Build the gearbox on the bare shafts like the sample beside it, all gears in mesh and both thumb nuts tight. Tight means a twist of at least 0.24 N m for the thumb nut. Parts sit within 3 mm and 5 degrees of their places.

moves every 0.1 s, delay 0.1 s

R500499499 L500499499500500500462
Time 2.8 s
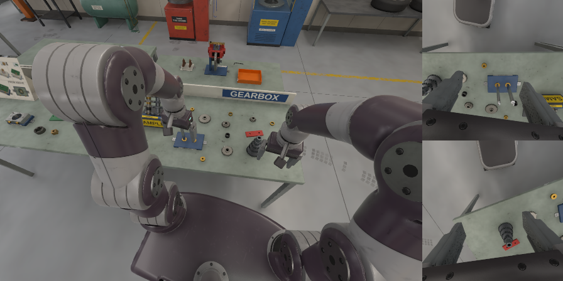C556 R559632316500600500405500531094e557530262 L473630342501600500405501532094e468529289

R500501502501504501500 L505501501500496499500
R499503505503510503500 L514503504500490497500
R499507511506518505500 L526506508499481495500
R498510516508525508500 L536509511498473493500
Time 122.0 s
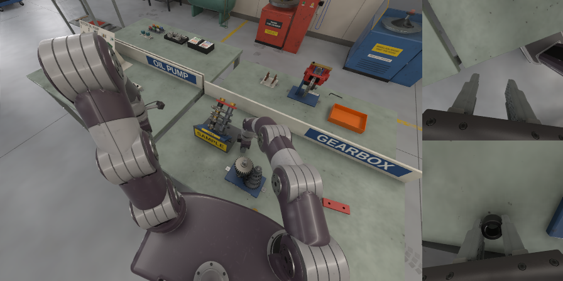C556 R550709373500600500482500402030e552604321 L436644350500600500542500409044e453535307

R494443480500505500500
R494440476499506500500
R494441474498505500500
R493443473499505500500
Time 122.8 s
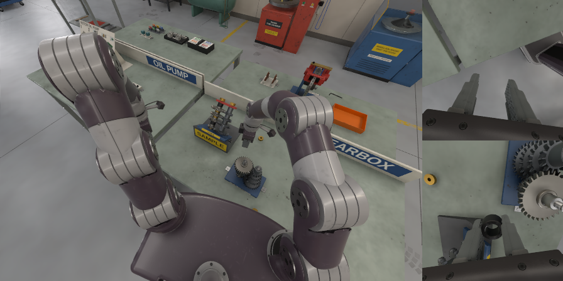C556 R545665355500600501470501405030e550560303 L436644350500600499542499409044e453535307

R488488460
R489496469
R493500480
hold
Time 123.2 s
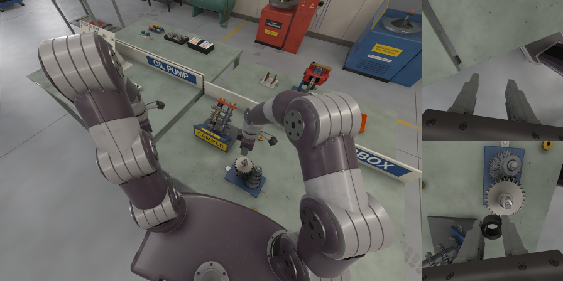C556 R540658341501600500469500405030e548550293 L436644350500600500542500409044e453535308

R500499497500500501500
hold
hold
R503501493
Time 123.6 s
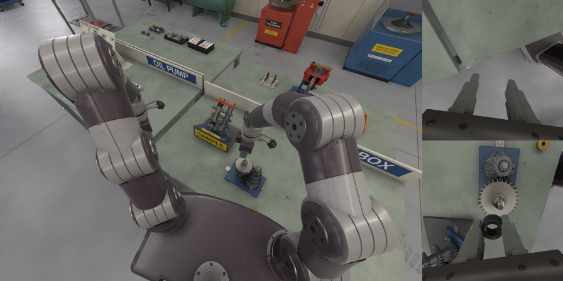C556 R539658339500600500469500405030e547549292 L436644350500600500542500409044e453535308

R506504487
R508511485
R507515487
R504514492
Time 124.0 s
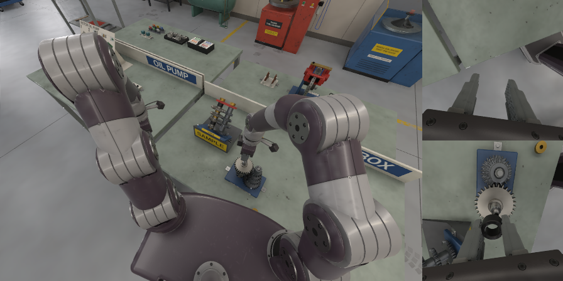C556 R541661335500600500469500405030e548549291 L436644350500600500542500409044e454535308

R502509496
hold
R501500499501499500500
hold
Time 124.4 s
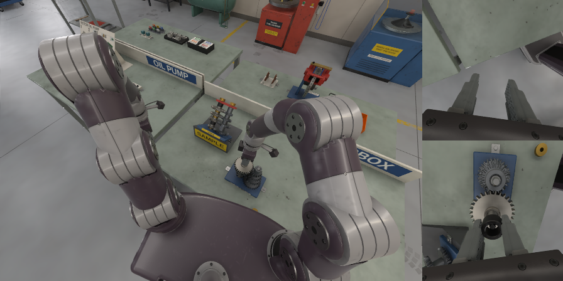C556 R541665333500600500469500405030e548551292 L436644350500600500542500409044e453535308

hold
hold
R500501498
R500503498500501500500
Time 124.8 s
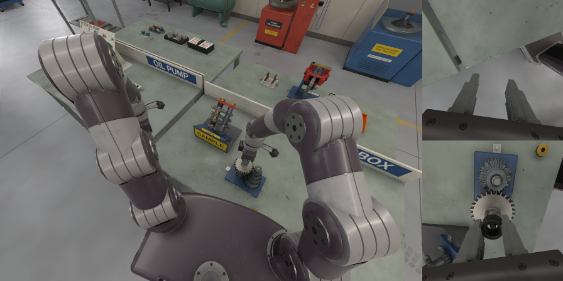C556 R541665333500600500470500405030e548551292 L436644350500600500542500409044e453535308

R501505498
R501505498
R501505498
R500504499
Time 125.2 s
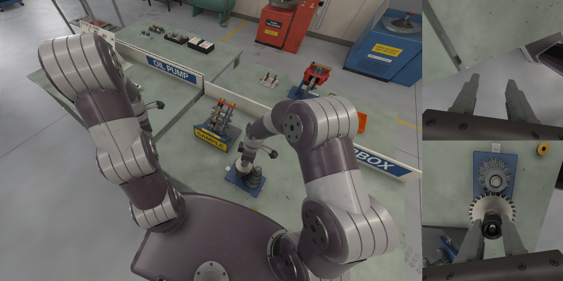C556 R541668333500600500469500405030e548552293 L436644350500600500542500409044e453535308

R500504499499500499500
R501504499
R501505499500500500500
R501505498
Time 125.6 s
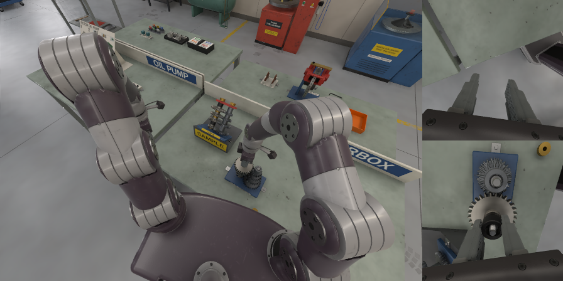C556 R541670333501600499469500405030e547554295 L436644350500600500542500409044e453535308

R501505498
R501504498
hold
hold
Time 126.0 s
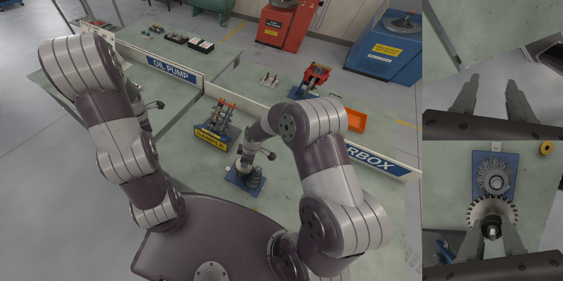C556 R542672333500600500469500405030e547555296 L436644350500600500542500409044e453535307

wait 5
R500499498500500500514
hold
hold
R501499499
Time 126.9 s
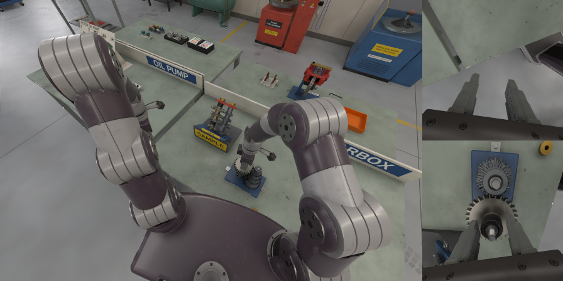C556 R541672333500600500469500405044e547555296 L436644350500600500542500409044e453535308

R501493499
R501481499
R508470496
R522465490
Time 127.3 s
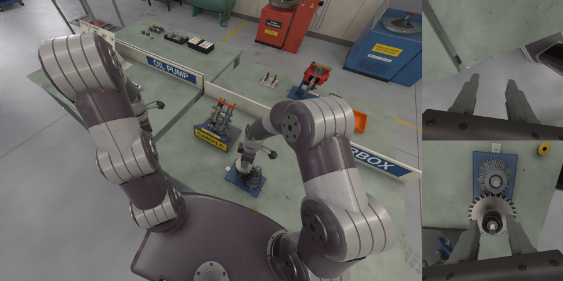C556 R542667332500600500469500405044e548553294 L436644350500600500542500409044e453535307

R539473484
R553490480
R561504477
R563510477
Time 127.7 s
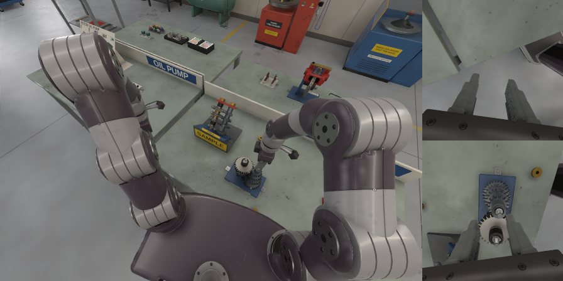C556 R559659327500600500469500405044e556545286 L436644350500600500542500409044e454535308

R563513478500500499522
R563515479
R563516479
R562517479
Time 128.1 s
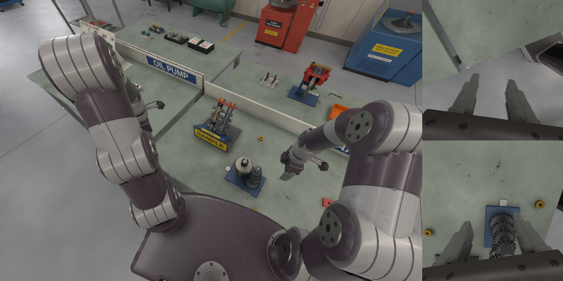C556 R584665318499600500469500405066e570547284 L436644350500600500542500409044e453535308

R562518480
R562519480
R562520480500501499500
R561522480
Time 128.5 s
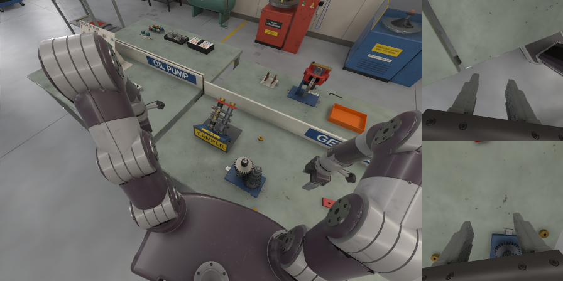C556 R609672310499600500469500405066e586553284 L436644350500600500542500409044e453535308

R561524480
R560525479
R559526479
R558527479
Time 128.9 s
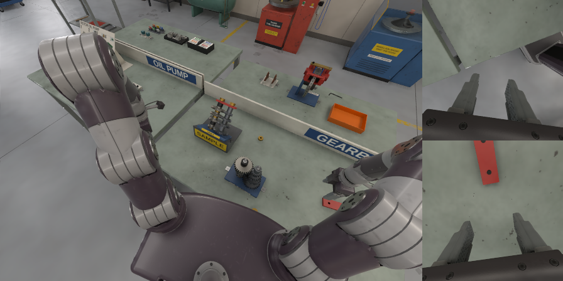C556 R634682302499600500468500405066e603563281 L436644350500600500542500409044e453535308

R553529481
R547529483
R534528487
R518525492
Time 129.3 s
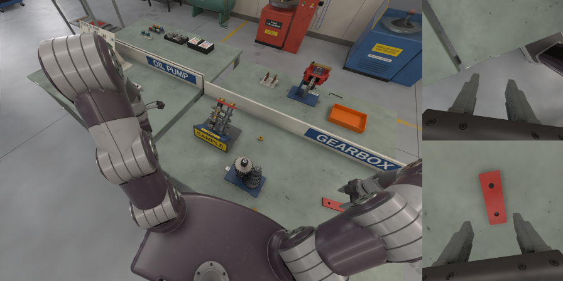C556 R654694295499600500468500405066e617578277 L436644350500600500542500409044e453535308

R506518496
R500509499
hold
hold
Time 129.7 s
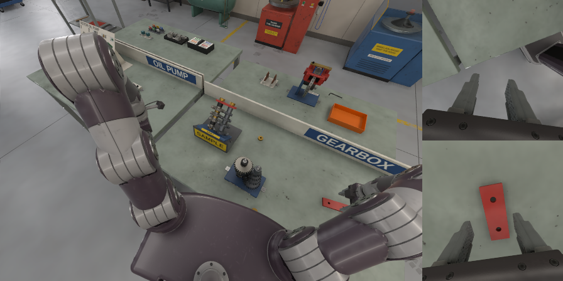C556 R657700294500600500468500405066e621586276 L436644350500600500542500409044e453535308

hold
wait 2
R498499500
hold
hold
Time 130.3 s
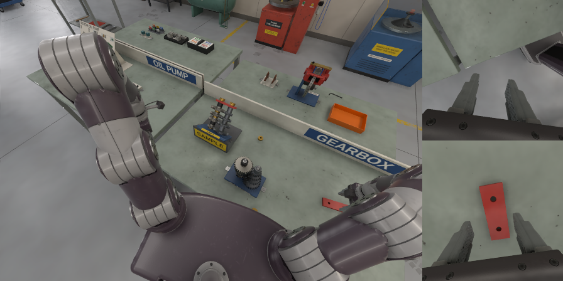C556 R657700294500600500468500405066e620586276 L436644350500600500542500409044e453535308

hold
R499507498500500500488
R498516496
R497523495
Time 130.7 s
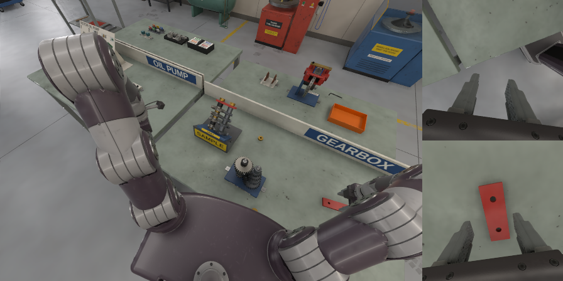C556 R656703294500600500468500405054e621587277 L436644350500600500542500409044e453535308

R498525496500501499500
R498519498
R499510499
hold
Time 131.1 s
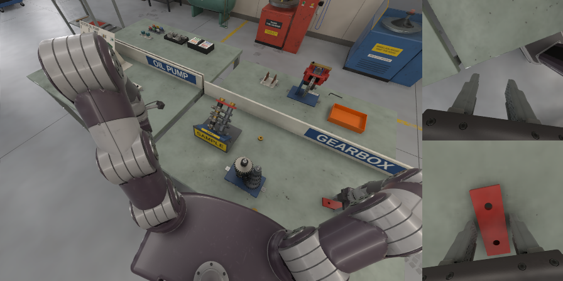C556 R656712293500600500467500406054e622594277 L436644350500600500542500409044e453535308

R499500499
hold
hold
R500499500500500500460
R500499500500500500460
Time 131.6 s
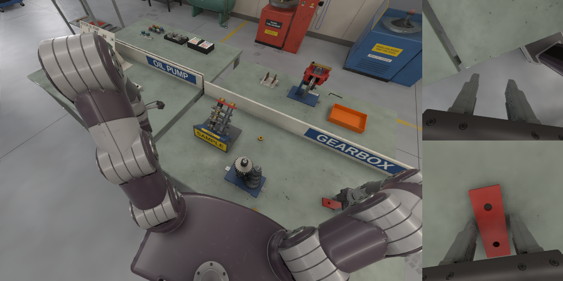C556 R656712293500600500467500406054e622595277 L436644350500600500542500409044e453535308

R500499499500500500460
R499499499500500500490
R499497499500500500490
R499487499500500500490
R497475501
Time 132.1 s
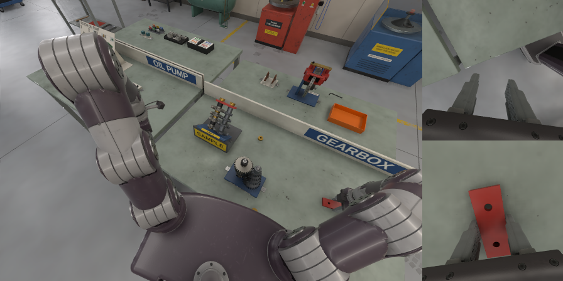C556 R655712293500600500467500406042e622595277 L436644350500600500542500409044e453535308

R483464508500501500500
R467459515500503500500
R456460520500504500500
R451465524500504501500
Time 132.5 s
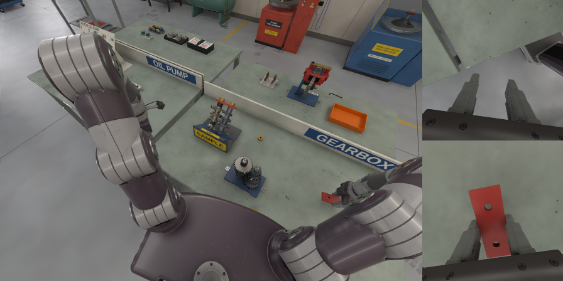C556 R647698297501600500464500407042e617582279 L436644350500600500542500409044e452535308

R449471526500504501500
R449473526500504501500
R448474526500504501500
R447475526500504501500
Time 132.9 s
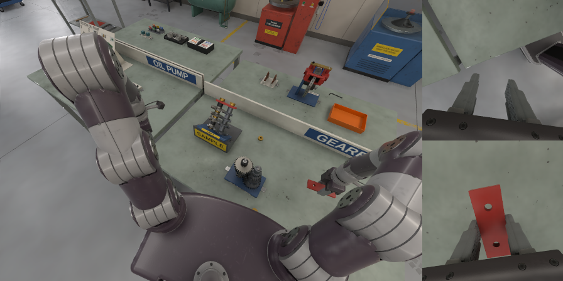C556 R627686308501600500459500409042e603568285 L436644350500600500542500409044e453535308

R447475526500504501500
R447476525500504501500
R446477525501504501500
R446477525501504501500
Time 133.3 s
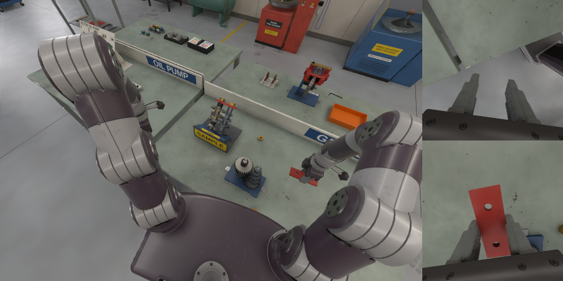C556 R605677319501600499454500411042e588559290 L436644350500600500542500409044e453535307

R446477524500504501500
R446477523500504501500
R445478523500504501500
R446478523501504501500
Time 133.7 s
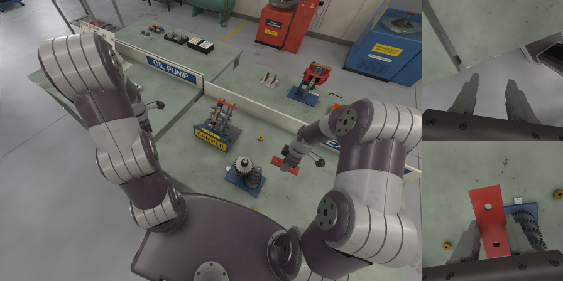C556 R583668329501600499449500414042e573553292 L436644350500600500542500409044e453535307

R450479521
R456481519
R467486514500501501500
R477490510
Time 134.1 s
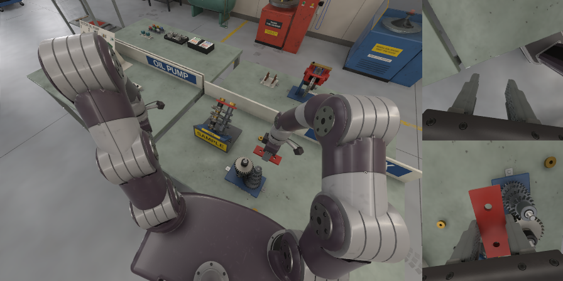C556 R564660338501600500446500416042e561550292 L436644350500600500542500409044e453535307

R488494504
hold
hold
hold
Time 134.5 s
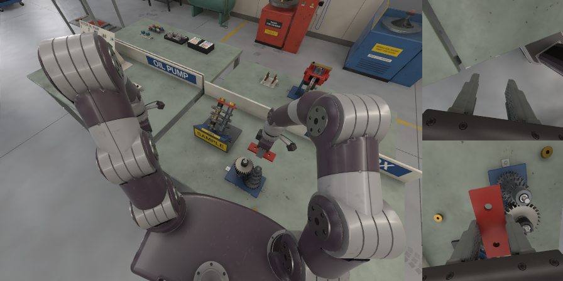C556 R559659340500600500445500416042e558550293 L436644350500600500542500409044e453535307

hold
hold
R502498499
hold
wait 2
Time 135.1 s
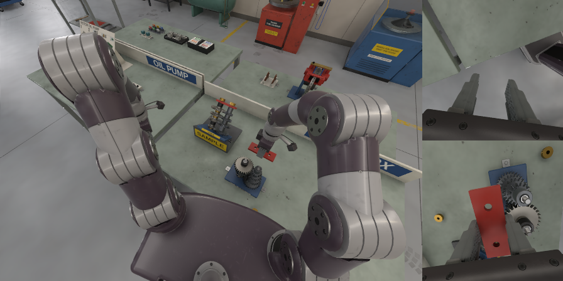C556 R560659340500600500445500416042e558550293 L436644350500600500542500409044e453535307

R495499492
R488499485
R482499479
R480499476
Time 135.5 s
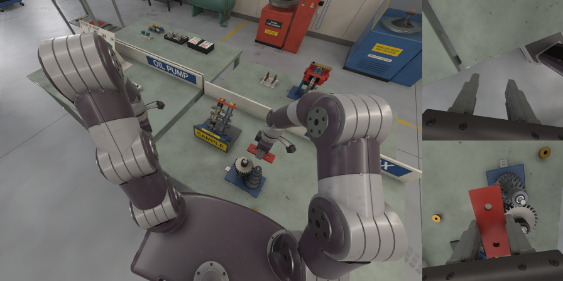C556 R557659337500600500445500416042e556549291 L436644350500600500542500409044e453535307

R482501477
R486503480
R493504488
R499504494
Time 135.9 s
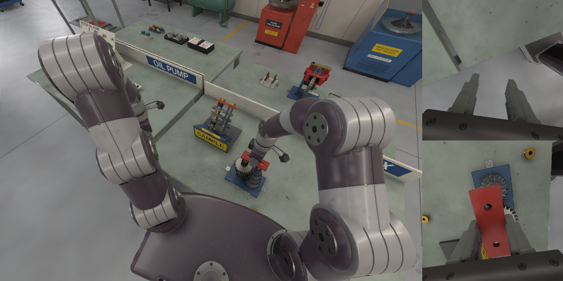C556 R550660329500600500445500416042e553547287 L436644350500600500542500409044e453535308

R501502497
hold
R501498498
hold
